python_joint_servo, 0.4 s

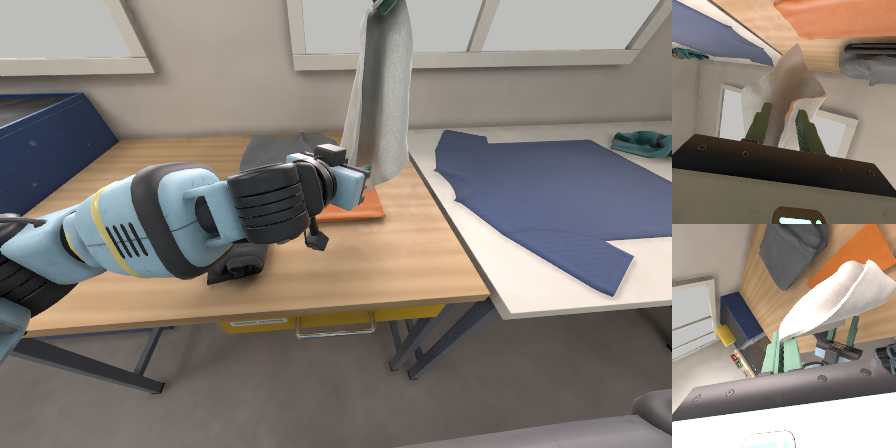R joints 147 30 -71 70 110 -81 79, 622 -111 1206, 37 61 -70, -35 -61 -71, 3. L joints 114 21 -78 116 -157 64 66, 571 -75 993, 77 -56 -31, 59 81 1, 35. Torso joints 307. Base. Head -6 46. Camera 225 -8 1209, 69 -7 -72, -10 -99 0
right.servo_j([2.570, 0.530, -1.245, 1.213, 1.924, -1.408, 1.372])
right.gripper.move(0.003)
left.servo_j([1.996, 0.364, -1.353, 2.018, -2.740, 1.117, 1.154])
left.gripper.move(0.035)
torso.move(0.307)
base.move(0.000, 0.000, 0.000)
head.move(-0.101, 0.798)

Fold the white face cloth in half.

right.servo_j([2.570, 0.531, -1.245, 1.214, 1.924, -1.407, 1.375])
right.gripper.move(0.000)
left.servo_j([1.993, 0.360, -1.354, 2.001, -2.743, 1.104, 1.148])
head.move(-0.100, 0.795)
